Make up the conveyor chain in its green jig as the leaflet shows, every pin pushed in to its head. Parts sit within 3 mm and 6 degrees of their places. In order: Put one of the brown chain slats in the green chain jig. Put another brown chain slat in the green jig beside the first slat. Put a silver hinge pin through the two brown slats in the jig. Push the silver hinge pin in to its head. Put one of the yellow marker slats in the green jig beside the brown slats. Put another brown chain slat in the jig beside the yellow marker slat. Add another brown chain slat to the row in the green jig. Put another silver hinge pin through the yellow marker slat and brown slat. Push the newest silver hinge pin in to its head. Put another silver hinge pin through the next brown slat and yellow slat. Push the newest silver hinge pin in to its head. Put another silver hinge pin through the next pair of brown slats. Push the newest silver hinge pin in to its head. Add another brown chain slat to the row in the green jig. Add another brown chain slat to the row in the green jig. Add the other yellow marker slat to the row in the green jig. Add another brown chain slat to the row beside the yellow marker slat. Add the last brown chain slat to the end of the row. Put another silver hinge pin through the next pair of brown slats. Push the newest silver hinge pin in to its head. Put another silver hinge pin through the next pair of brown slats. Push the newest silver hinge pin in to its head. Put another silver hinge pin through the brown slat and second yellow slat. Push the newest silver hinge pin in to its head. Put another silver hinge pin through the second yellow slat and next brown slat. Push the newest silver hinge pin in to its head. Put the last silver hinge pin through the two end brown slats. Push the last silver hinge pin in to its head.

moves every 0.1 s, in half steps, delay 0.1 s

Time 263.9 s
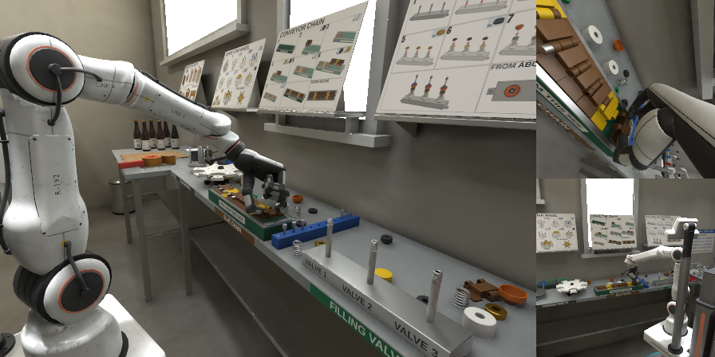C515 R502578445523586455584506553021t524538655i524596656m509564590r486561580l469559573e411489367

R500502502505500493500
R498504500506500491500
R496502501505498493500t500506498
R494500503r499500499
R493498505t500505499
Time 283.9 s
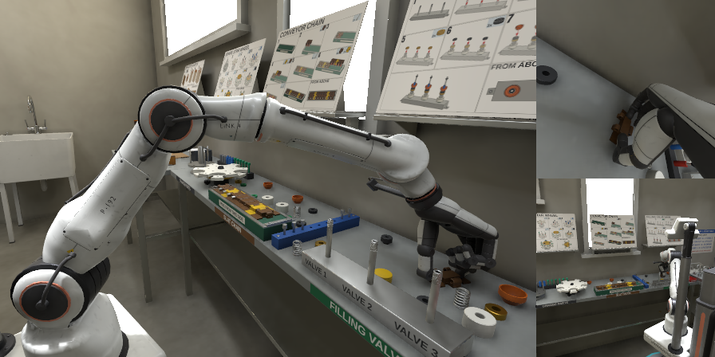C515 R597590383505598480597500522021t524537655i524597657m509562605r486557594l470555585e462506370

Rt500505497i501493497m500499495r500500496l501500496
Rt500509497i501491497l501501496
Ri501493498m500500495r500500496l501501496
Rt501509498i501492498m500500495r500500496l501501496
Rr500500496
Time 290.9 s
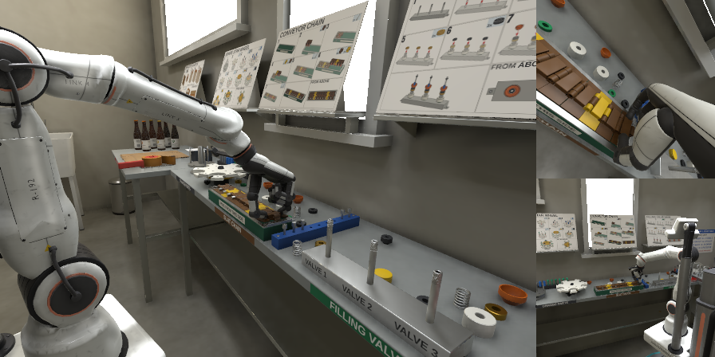C515 R505579442511598483585500552021t523537654i524595656m509564589r485561580l469560572e404489358

R500506498
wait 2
R500504500498502502500
R498502500
hold
R500500500
hold
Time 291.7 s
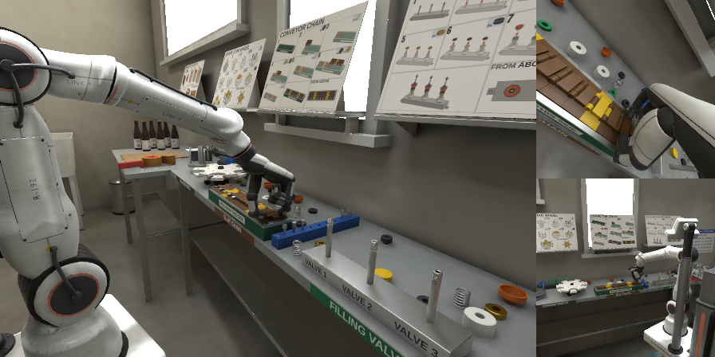C515 R504579442510598482586501551021t524537654i524595656m509564589r485561580l469560572e404489359

R500500500
hold
hold
R500502500t501505499i501496499
Rt500499500i500499500
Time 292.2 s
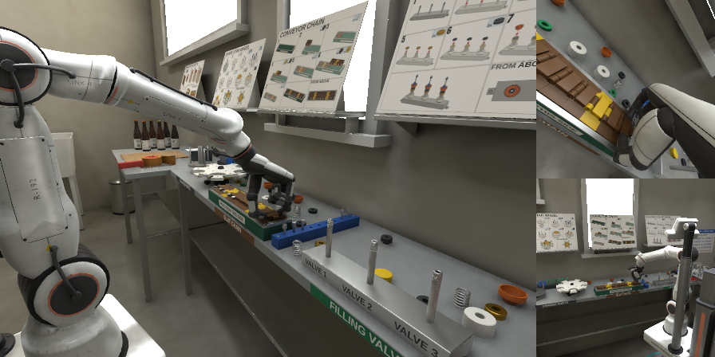C515 R504579443510598482586501551021t524537654i524595656m509564589r485561580l469560572e405489359

Ri500501500
R500500498t500499500i500502500
Rt500498500i500503500
R500498498t500497500i500503500
R500492500t499496500i499504500
R500486500t499498500
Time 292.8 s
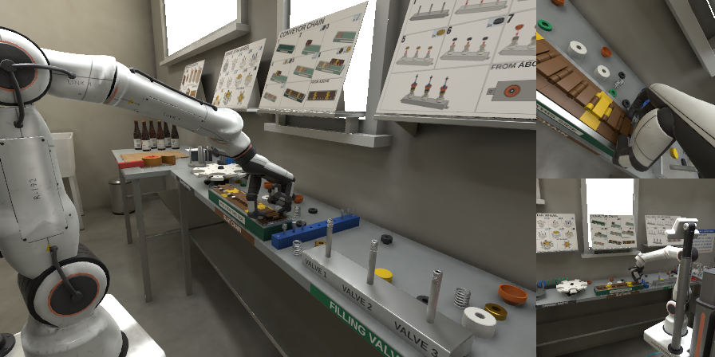C515 R504579443509598482586501551025t524534655i524598656m509564589r485561580l469560572e405489359

R500480500t500499500m500498507r501497504l501497504
R500476498m500499508r501496506l500498504
R500482498m500499508r501497509l500497508
Rm500500509r500499506l501499504
Rm500500508l501500502
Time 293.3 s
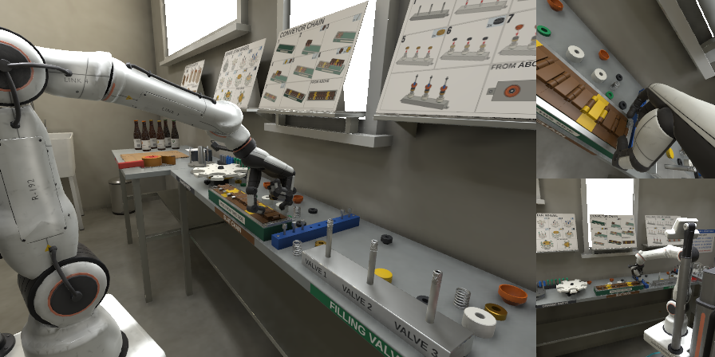C515 R504575443510598482586501551028t523532655i523601656m509562597r486557586l469557577e404489358

Rm500500506r499500503l501500502
R500498500
R500490500m500500501r500500503l500500502
R500480500r500500503l500500503
R500478498
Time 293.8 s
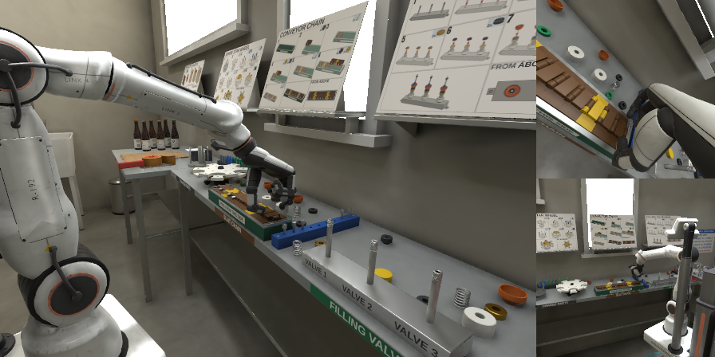C515 R504574443510598482586501551028t523532655i523601656m509562605r486557591l469556582e404489358

R500482498
Rl501499501
hold
R500500500
hold
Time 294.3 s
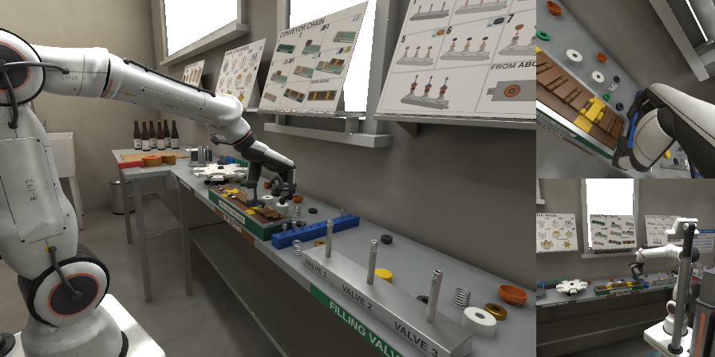C515 R504571443510598482586501551028t523532655i523601656m509562605r486557594l470555585e403489357

hold
B497507500
B493519500
B488534500
B484545501
B482552501
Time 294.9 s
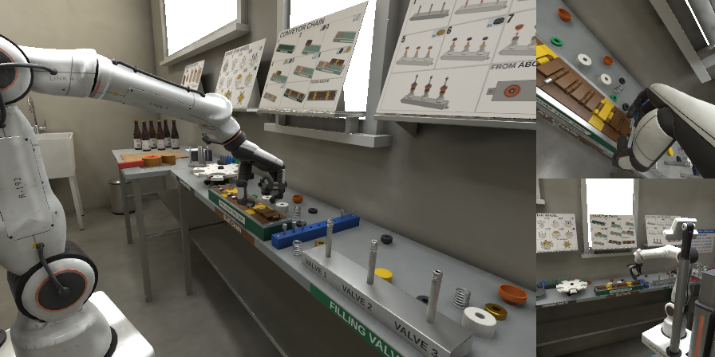C515 R495571447509598482586502551028t523532655i523601656m509562605r486557594l470555585e396489361

B481555501
B481556501
B482552501
B485543501
B489531500
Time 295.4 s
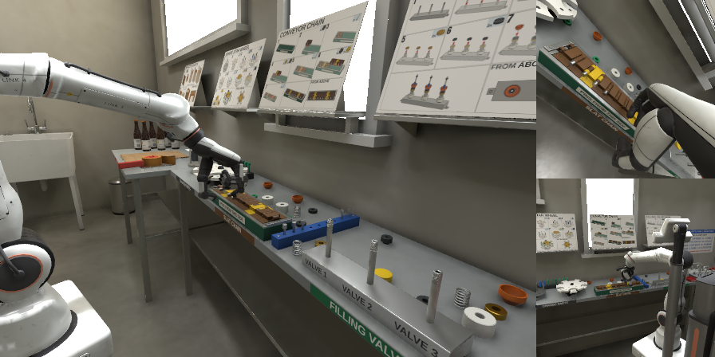C515 R466571459510598482586501552028t523532655i523601656m509562605r486557594l470555585e368489372

B494518500
hold
hold
hold
hold
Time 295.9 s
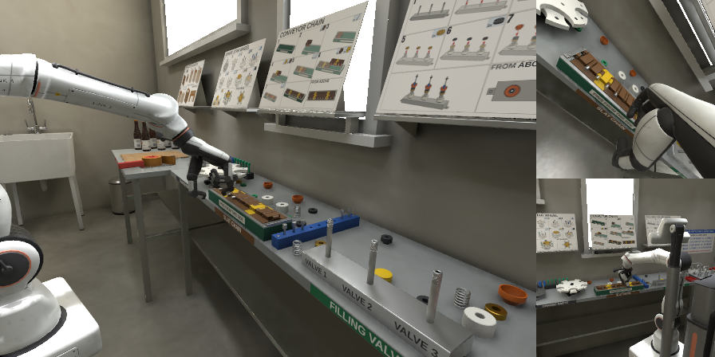C515 R460571461510598482586501552028t523532655i523601656m509562605r486557594l470555585e359489376

hold
hold
R520496496498496498500t500504500i500499500
R544494496495490495500t501510500i501493500
R572492495492482491500t501513500i501488501
R596488493489476486500i502489501
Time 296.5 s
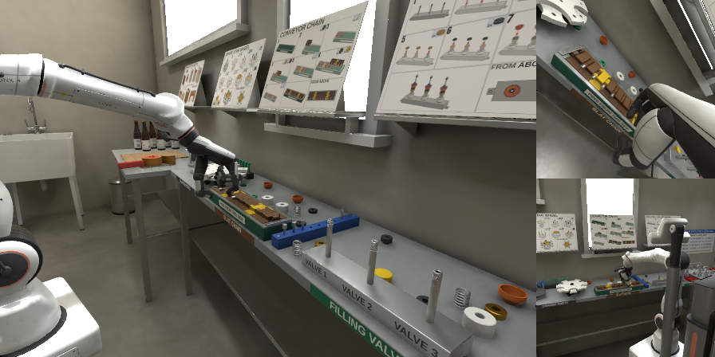C515 R466570461513597480583501556020t524538655i524597656m509562605r486557594l470555585e360489378

R618484489489472482500t500500499i500500499r500500499
R628484487488468480500t499494500i500498500r500500501
R632486487488466480500t500498500i500498500r500500501
R634486486490466477500t500503500r500500501
R629488485492468477500t500503499i500498499r500500499
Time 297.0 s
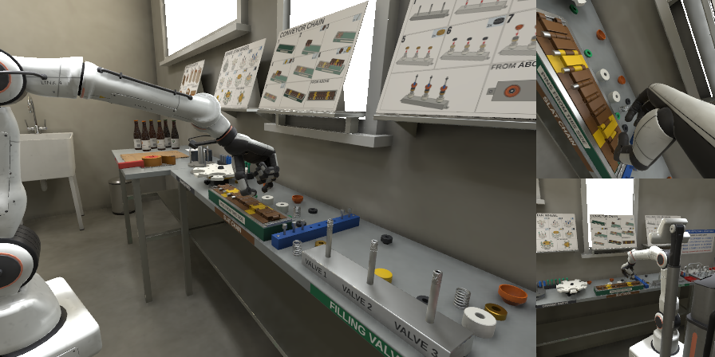C515 R500566458533591475564498577014t524540655i525590657m509562605r486557594l470555585e374489388

R621490484494470477500t501506499i501495498m500500498r500500497l500501498
R611494486496472478500t500499500i500499499m500500501r500500499l500501500
R603496486496474478500t500502499i500497499m500500499r500500499l500500499
R595500487496474480500t500500501i500502501m500500502r500500501l501500501
R592504490499474482500t500501500i500499500m499500500
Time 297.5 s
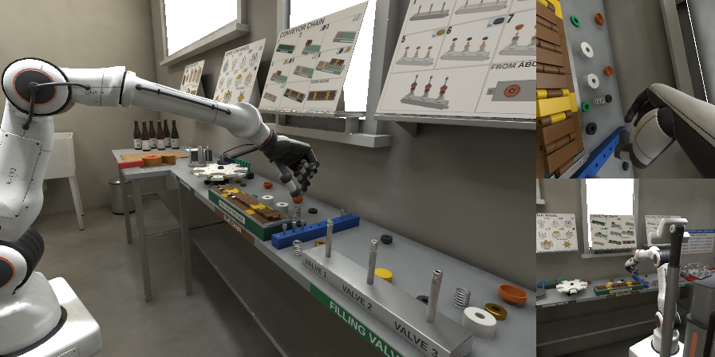C515 R532565455554582481541494591008t524544654i525587656m509562604r486557593l469556584e391494394

R588510490501476482500t500500501i500501501m500500501r500500501
R587516488501478482500
R577524490499480484500
R564530493500482486500
R542528495500488490500
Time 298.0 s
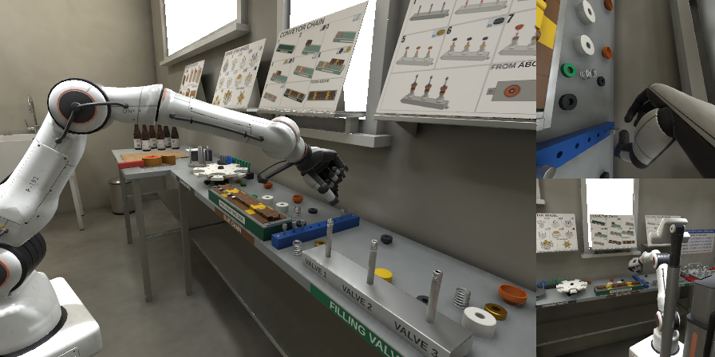C515 R555570453567573491521493598008t524545655i525588657m509562605r486557594l470556584e409502396

R522522496501494494500
R506510501501496496500
hold
hold
hold
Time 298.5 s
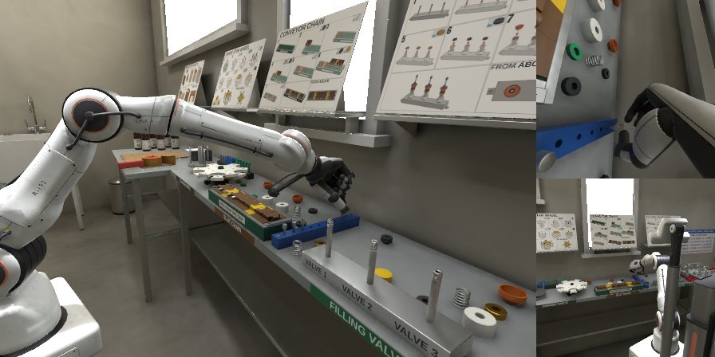C515 R560574453570571495516492598008t524545655i525588657m509562605r486557594l470556584e415506396

hold
R496496501
hold
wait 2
R495504495
R492510489
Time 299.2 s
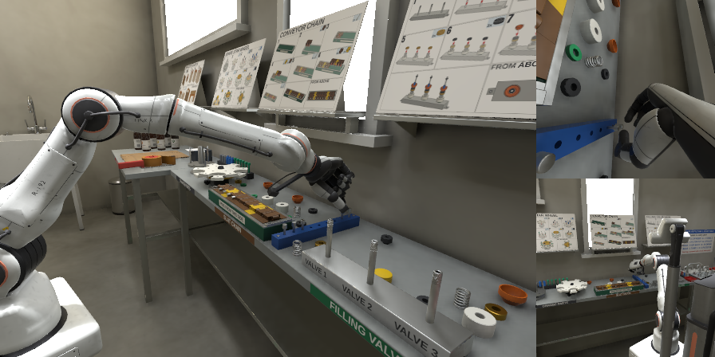C515 R560574453571571495516492598008t524545655i525588657m509562605r486557594l470556584e415506396

R492520489
R495526495
R498520498
R500506500
hold
